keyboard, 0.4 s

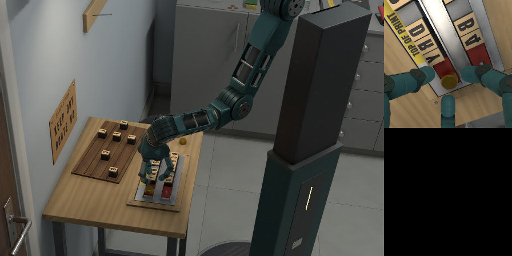R -45 1166 1351, 0 100 0, 45 0 -89, 36, tips 0 -27 152, 23 13 152, -23 13 152. Base. Camera 1239, 4 58 81, 100 -7 0

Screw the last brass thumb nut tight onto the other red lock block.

> d29 w83 q10
